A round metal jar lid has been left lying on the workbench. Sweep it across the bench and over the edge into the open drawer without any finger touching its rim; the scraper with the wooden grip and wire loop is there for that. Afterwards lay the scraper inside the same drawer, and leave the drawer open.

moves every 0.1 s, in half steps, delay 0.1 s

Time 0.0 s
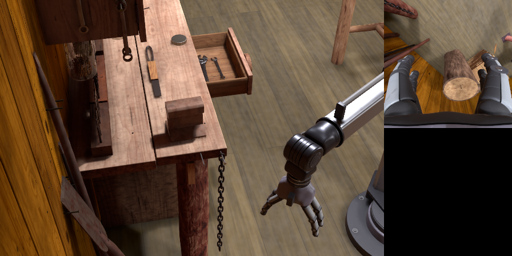C542 R566777468500600500588500452126t518426647i518574647m482574647r482426647e584716485

hold
R500506500
R500520500e500520500
R500534500e500534500
R500538500e500538500
R500530500e500530500
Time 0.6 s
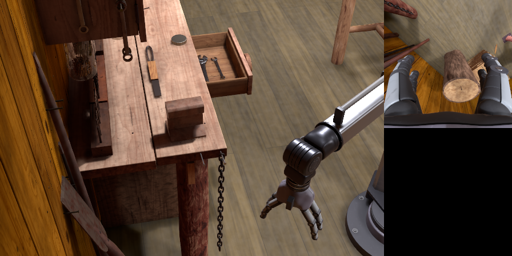C542 R566783468500600500588500452126t518426647i518574647m482574647r482426647e584722485

R500516500e500516500
R500504500
hold
hold
hold
R500500512500502500500t500503500i500498500m500498500r500502500
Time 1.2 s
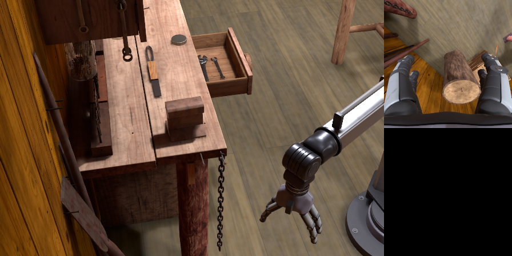C542 R566785468500600500588500452126t518426647i518574647m482574647r482426647e584724485

R497500527500506500500t500508500i500492500m500492500r500508500
R496498552500512500500t500512500i500488500m500488500r500512500
R492498573500516500500t500510500i500489500m500489500r500511500
R491500593500520500500t500508500i500489500m500489500r500510500
R490500602500524500500t500506500i500489500m500489500r500511500
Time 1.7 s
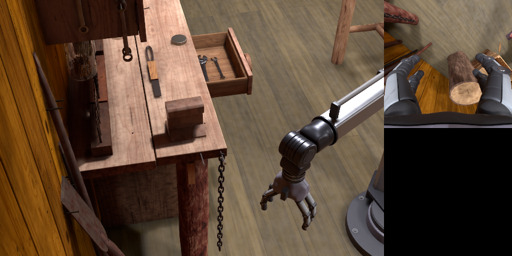C542 R564785484500600500581500442103t518440647i518559647m482559647r482440647e584723500

R489500609500524500500t500505500i500489500m500489500r500511500
R486500609500524500500t500505500i500489500m500489500r500511500
R484500608500526500500t500507500i500489500m500489500r500511500
R484500605502526501500t500508500i500489500m500489500r500511500
R481500606503528499500t500509500i500490500m500490500r500510500
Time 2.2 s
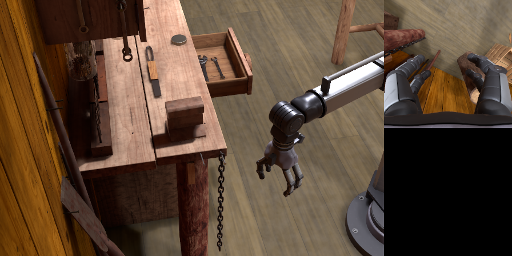C542 R561785513500600499565500424076t518450647i518543647m482543647r482457647e582723527

R480500608501528498500t500509500i500495500m500495500r500505500
R476500610500528500500t500509500i500496500m500496500r500504500
R476500610502528501500t500508500
R473500608502530501500t500505499i500487498m500487498r500513498
R472500605500530500500t500502500i500499500m500499500r500501500
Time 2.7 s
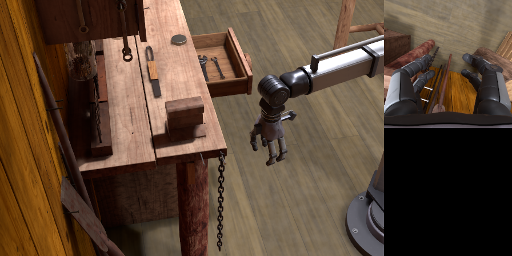C542 R555785543500600500542500409055t518463647i518534647m482534647r482466647e577723553

R470500604500530500500t500501500i500502500m500502500r500498500
R469500603502530501500
R464500603502532501500
R462500603500532500500
R457500603500532500500
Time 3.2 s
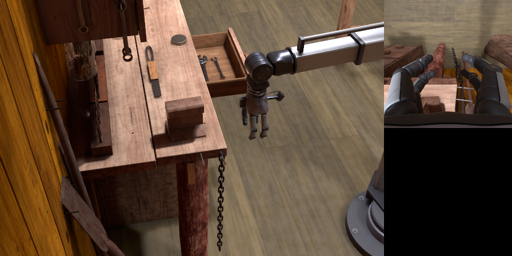C542 R546785571500600499514499401056t518464647i518536647m482536647r482464647e570723578

R456500600501534498500
R454500596503534499500
R451500597502534501500
R448500595500536500500
R443500594500538500500
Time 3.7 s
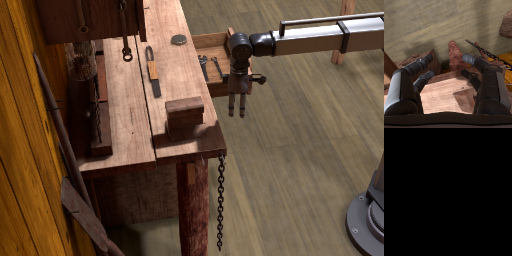C542 R533785598500600499482500402056t518464647i518536647m482536647r482464647e558723601

R439502590502538501500
R435500589502538501500
R434500584500536500500
R431500580500536500500
R427500575502538501500
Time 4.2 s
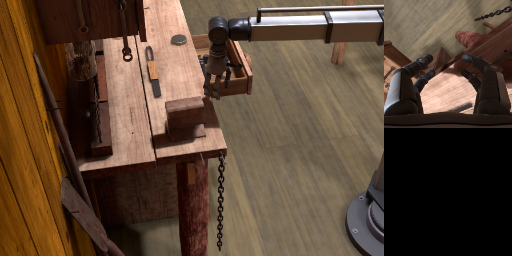C542 R516785621500600499449500414056t518464647i518536647m482536647r482464647e541723622

R425500571502540501500
R425500564500538500500
R420500563500538500500
R417500557500538500500
R415500553502538501500
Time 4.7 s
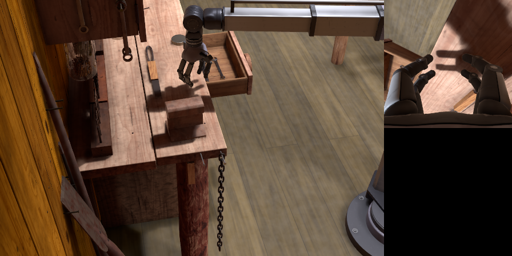C542 R495785639500600499422500438056t518464647i518536647m482536647r482464647e520723638

R412500547502538501500
R411500544500538500500
R409500540500538500500
R411500534500536500500
R424500523502530501500
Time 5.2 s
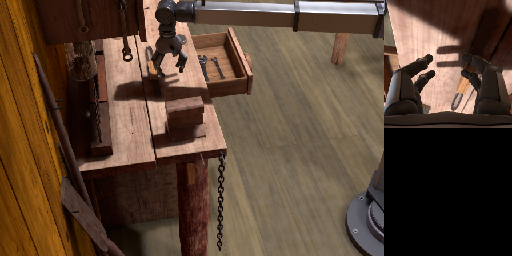C542 R471785651501600500405500469056t518464647i518536647m482536647r482464647e495723648

R437500517502524501500
R457500513499516502500
R474500507499508502500
R489500503500504500500
hold
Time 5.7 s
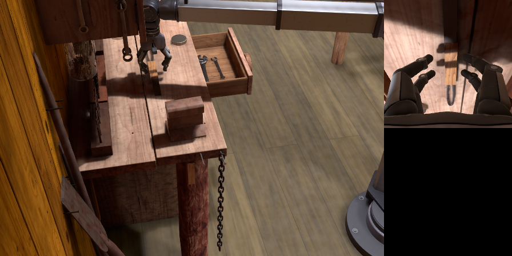C542 R460785654500600500402500482056t518464647i518536647m482536647r482464647e485723651

hold
hold
R500502500
hold
R500504500
R500504500
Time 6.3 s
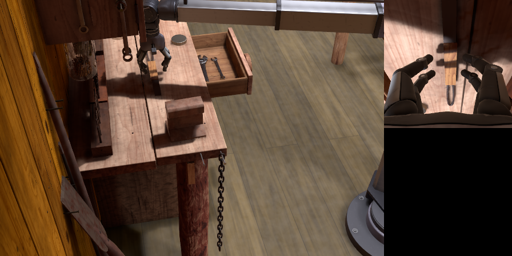C542 R460785654500600500402500482056t518464647i518536647m482536647r482464647e485724651

R500506500
R500506500
R500508500
R500508500
R500510500
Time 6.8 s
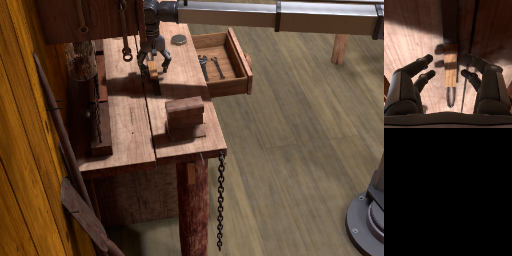C542 R460787654500600500402500482056t518464647i518536647m482536647r482464647e485726651

R500510500
R500510500
R500510500
R500510500
R500510500
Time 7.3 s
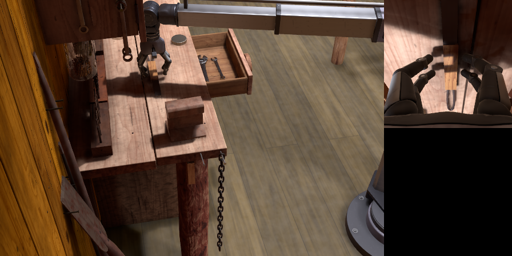C542 R460790653500600500402500482056t518464647i518536647m482536647r482464647e485728651

R500510500
R500510500
R500510500
R500508500
R500500500e500498500
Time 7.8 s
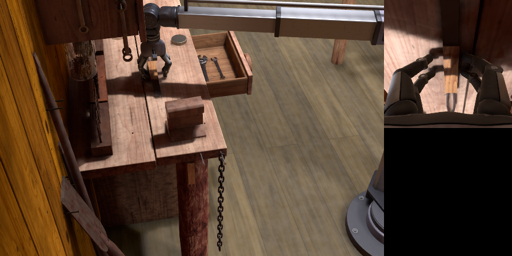C542 R461792654500600500402500482057t518464647i518536646m482536646r482465646e485731651

hold
hold
hold
hold
R497500501t500504500i500496500m500496500r500504500
Rt500505500i500495500m500495500r500505500
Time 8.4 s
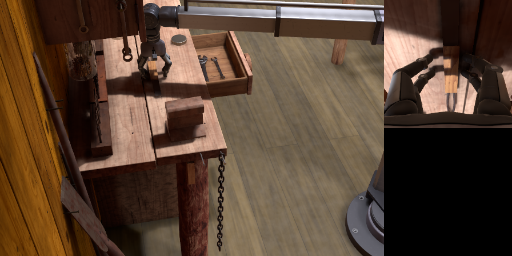C542 R460792653500600500402500482055t518465647i518535647m482535647r482464647e485730651

R496500500t500505500i500495500m500495500r500505500
R496500500t500505500i500495500m500495500r500505500
R494500499t500506500i500495500m500495500r500505500
R494500499t500506500i500495500m500495500r500505500
R496500500499500502500t500506500i500495500m500495500r500505500
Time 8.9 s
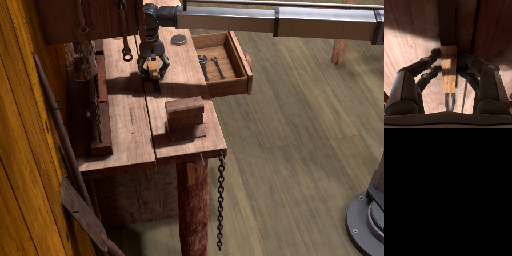C542 R459792653500600500402500482039t518474647i518529647m482529647r482471647e484730651

R498500499t500506500i500495500m500495500r500505500
Rt500506500i500495500m500495500r500505500
Rt500506500i500495500m500495500r500505500
Rt500506500i500495500m500495500r500505500
Rt500500499i500499500m500495500r500505500
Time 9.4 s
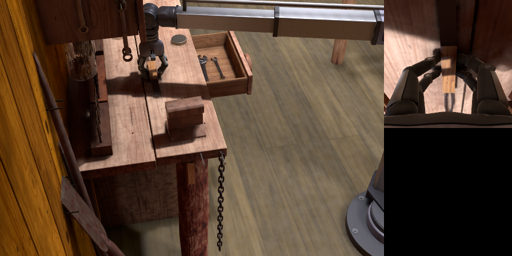C542 R459792653500600500402499482026t518481647i518523647m482523647r482477647e484730651

Rt500500499m500500499r500505500
R498502499501500503500r500505500
R500500500499500506500t500509498i500489497m500490497r500510497
R500500500497500512500t500521491i500471487m500471488r500527488
R502498501496500521500t500531484i500457475m500457476r500540476
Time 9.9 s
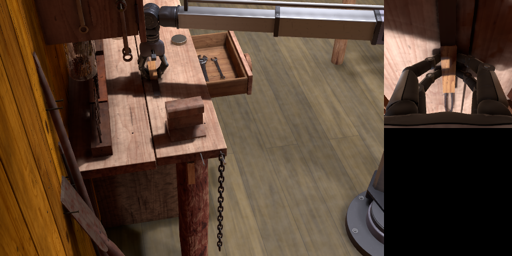C542 R459792653495600499402495482023t518482646i518521647m482521646r482481646e487730651

R503494502495500530500t500533481i500455472m500455472r500543473
R508486503494500536500t500532482m500456473
R513480506493498538500
R525476513492490535500
R536476525493482531500
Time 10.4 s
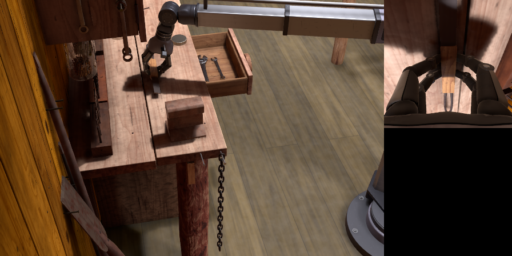C542 R461788654465593492409464481022t519483646i518521646m482520646r482481646e507730656

R551480539493474522500
R560486547496468514500
R567492551497464508500
R567496551499464502500
R566500553500462500500
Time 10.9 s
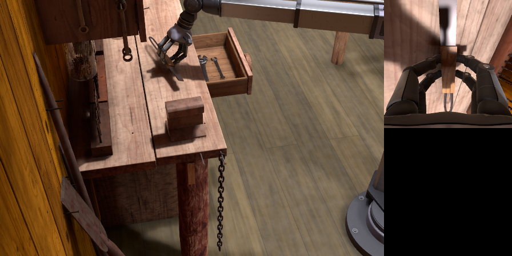C542 R477784666459588477423453457022t519483646i518521646m482520646r482481646e527730674

R565500550501462498500
R567500551501462498500
R562500548500466500500
R553502543500472500500
R543500534500476500500
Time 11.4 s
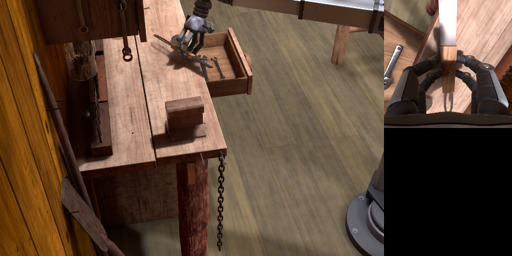C542 R494784679468588465441453435022t519483646i518521646m482520646r482481646e537730692

R528500522500484500500
R518500513501490498500
hold
hold
R500500500500500500500
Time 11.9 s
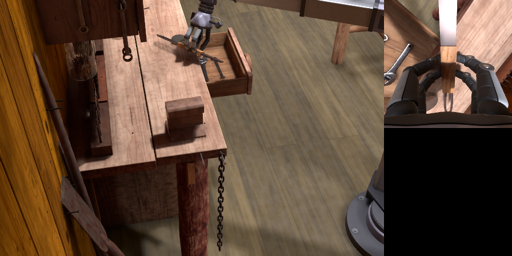C542 R499785682472588463446453430022t519483646i518521646m482520646r482481646e539730696

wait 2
R500504500503500495500
R498512499509498489500
R498520499518498483500
R500522500521498478500
R509514513516498482500
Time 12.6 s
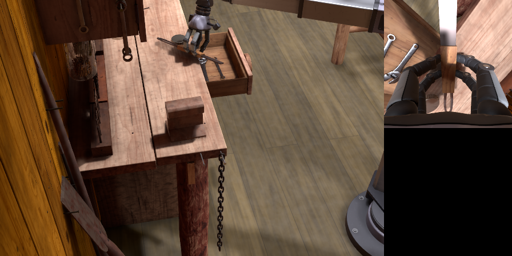C542 R499788682483595472443468425022t519483646i518521646m482520646r482481646e533730691

R518506528508500491500
R531502541
R537500547
R538500549
R536500548
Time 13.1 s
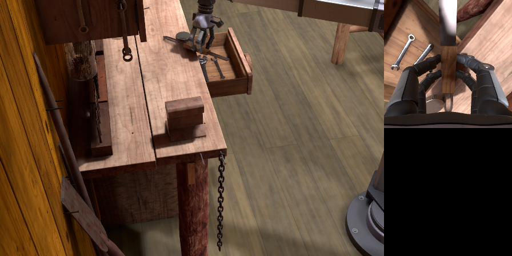C542 R507789693487596475441472424022t519483646i518521646m482520646r482481646e538730699

R535500546
R531500541
R530500540
R527500536
R521500527
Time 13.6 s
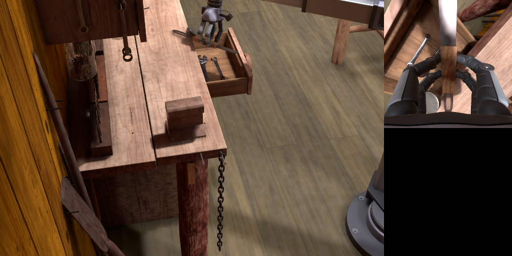C542 R515789704487596475441472424022t519483646i518521646m482520646r482481646e546730709

R513500517
hold
R502500501
hold
hold
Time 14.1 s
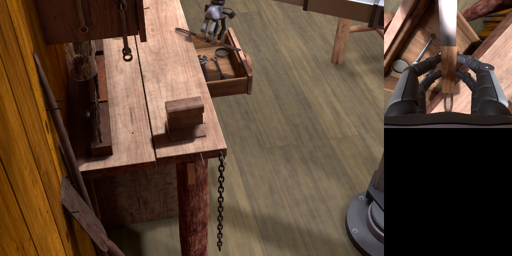C542 R517789706487596475441473424022t519483646i518521646m482520646r482481646e547730711

hold
R503500502502504501500
R504500505503508499500
R507502507506516499500
R511504509508522498500
R513506510510524495500
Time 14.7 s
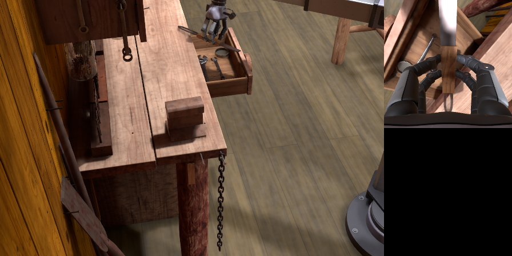C542 R518790708486597480433476430022t519483646i518521646m482520646r482481646e550730709

R513506510513524491500
R508508510515524491500
R507506507516520486500
R506504506514516485500
R502502504514512485500
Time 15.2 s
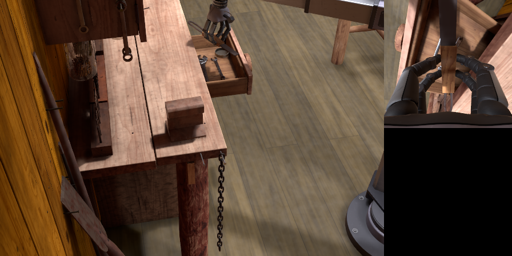C542 R521791710494600495419492442022t519483646i518521646m482520646r482481646e548730704

R502502501509506489500
R500500500506502494500
R502500501502502497500
hold
R500500500
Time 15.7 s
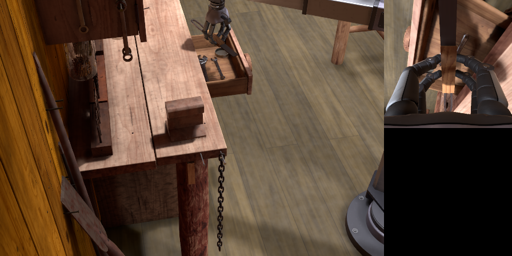C542 R521792711500600500416500445022t519483646i518521646m482520646r482481646e545730701

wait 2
R500508500e498508499
R500520500e499520497
R500532500e499534497
R500544500e498540499
R500554500e498544499
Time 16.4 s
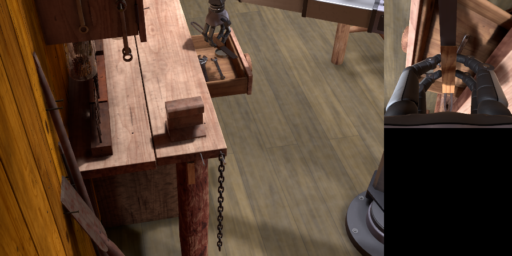C542 R521797711500600500417500445022t519483646i518521646m482520646r482481646e545736701

R500558500e498544499
R500558500e498544499
R500554500e499544497
R500556500e499544497
R500558500e499544497
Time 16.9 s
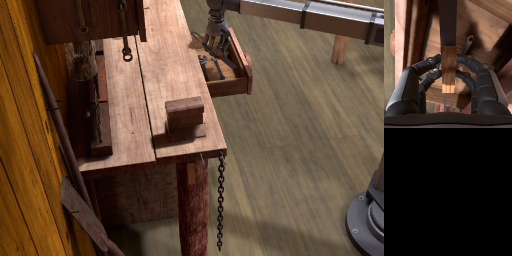C542 R521809711500600500417500445022t519483646i518521646m482520646r482481646e545749701

R500558500e501544498
R500556500e501544498
R500556500e501544498
R500556500e501544498
R500550500e501544498
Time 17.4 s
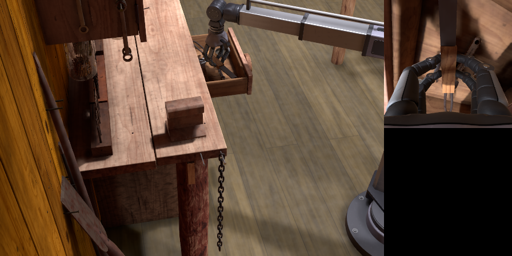C542 R521822711500600500417500445022t519483646i518521646m482520646r482481646e544761701

R502538501e501540498
R502522501e501524498
hold
hold
hold
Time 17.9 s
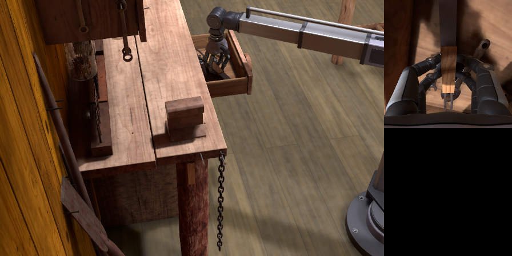C542 R521828711500600500417500445022t519483646i518521646m482520646r482481646e545767701

R500500500
R500502500
R500504500t500531483r500543472
R500506500
R501508498
R501508498
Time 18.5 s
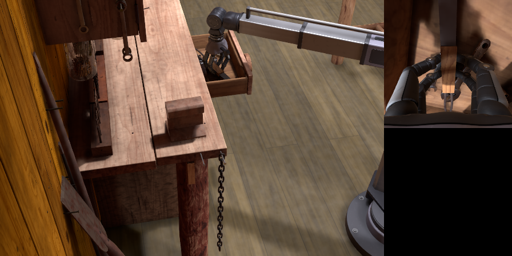C542 R521829711500600500417500445022t519483646i518521646m482520646r482481646e545768701

R500508500
R500498500
hold
hold
hold
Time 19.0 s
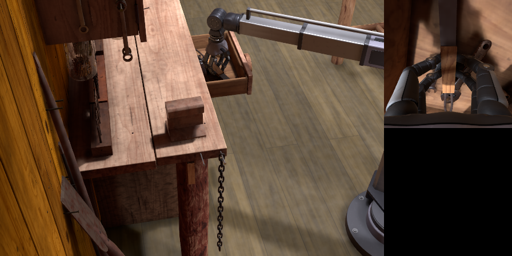C542 R521830711500600500417500445022t519483646i518521646m482520646r482481645e545768701

hold
Rt500530485i501457475m501458476r501541475
R500502500t500515494i500477491m500478492r500522491
R500502500t500499500i500499500m500499500r500501500
Ri500501500m500501500r500499500
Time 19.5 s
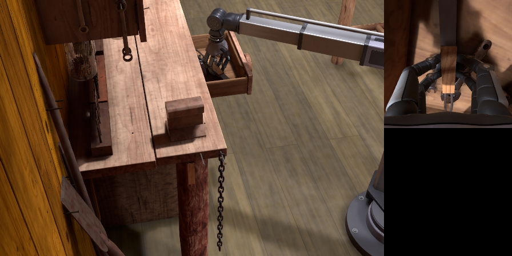C542 R521830711499600500417500445024t519481646i518521646m482520646r482480646e545768701

Rt500499500i500501500m500501500r500499500
Rt500499500i500501500m500501500r500499500
Rt500498500i500503500m500502500r500498500
Rt500490500i500510500m500510500r500491500
Rt500490500i500509500r500490500
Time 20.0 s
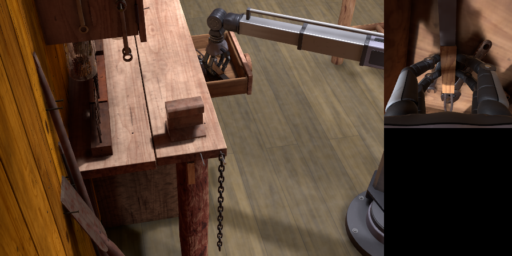C542 R521830711500600500417500445033t519477647i518526647m482525646r482476646e545768701

Ri500505500m500506500r500493500
hold
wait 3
R500498500
R500492500e500492500
R500482500e500482500
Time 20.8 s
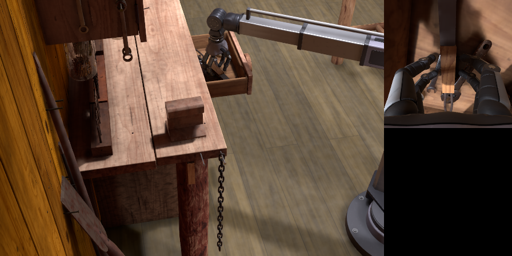C542 R521829711500600500417500445046t519469647i518531647m482531646r482469646e545768701

R500468500e500468500
R500456500e500460500
R500448500e500456500
R500442500e500454500
R500442500e500456500
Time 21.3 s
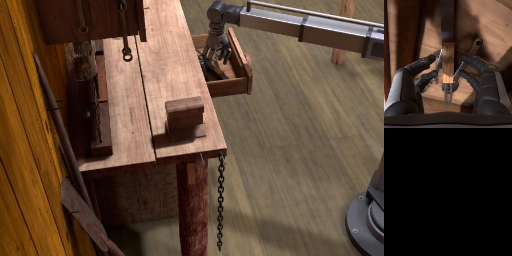C542 R521819711500600500417500445046t519469647i518531647m482531646r482469646e545757701

R500444500e500456500
R500442500e500456500
R500444500e500456500
R500442500e500456500
R500442500e500456500
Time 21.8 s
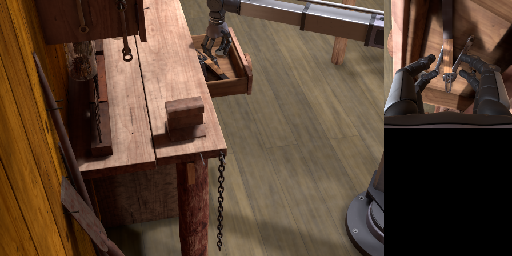C542 R521806711500600500417500445046t519469647i518531647m482531646r482469646e545745701

R500440500e500456500
R500442500e500456500
R500442500e500456500
R500444500e500456500
R500448500e500456500
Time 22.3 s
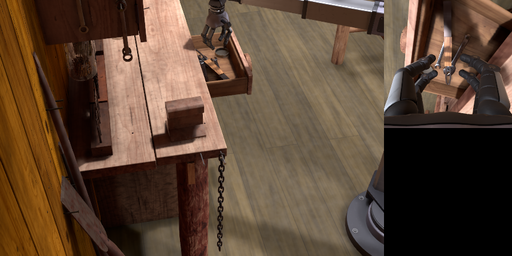C542 R521794711500600500417500445046t519469647i518531647m482531646r482469646e545732701

R500458500e500458500
R500474500e500474500
hold
hold
hold
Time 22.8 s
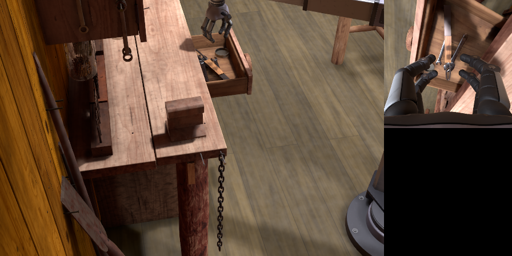C542 R521788711500600500417500445046t519469647i518531647m482531646r482469646e545726701

hold
hold
hold
hold
hold
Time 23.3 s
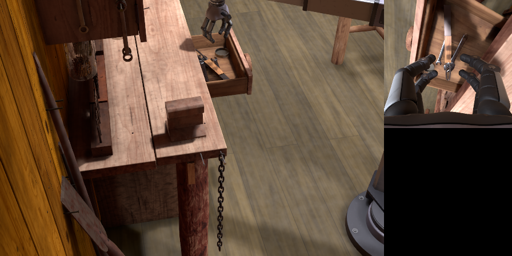C542 R521788711500600500417500445046t519469647i518531647m482531646r482469646e545726701

hold
hold
hold
hold
hold
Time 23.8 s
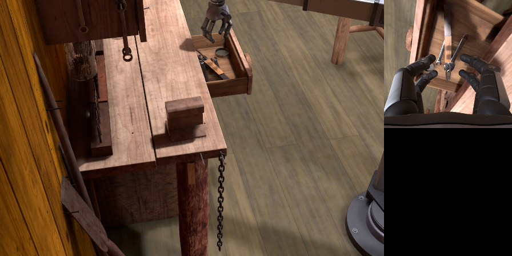C542 R521788711500600500417500445046t519469647i518531647m482531646r482469646e545726701

done
